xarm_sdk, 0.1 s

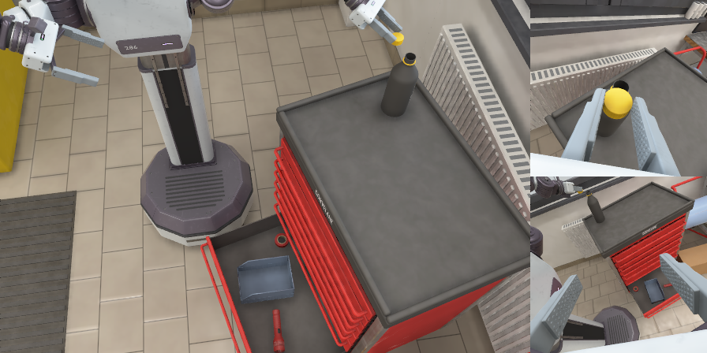R 372 -83 1402, 5 85 -52, 100 -8 -4, 104. L 245 687 1251, 52 69 -50, 80 -60 0, 33. Camera 1189 203 2186, -51 6 -86, 14 99 -1
right.set_servo_cartesian([372.4, -83.2, 1401.5, -176.0, -58.8, 81.7])
right.set_gripper_position(850)
left.set_servo_cartesian([245.2, 686.7, 1250.8, 179.8, -60.0, 53.1])
left.set_gripper_position(272)

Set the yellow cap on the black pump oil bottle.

right.set_servo_cartesian([372.5, -83.6, 1401.4, -176.1, -58.9, 81.8])
left.set_servo_cartesian([250.8, 692.1, 1249.3, 180.4, -64.5, 52.6])
left.set_gripper_position(0)
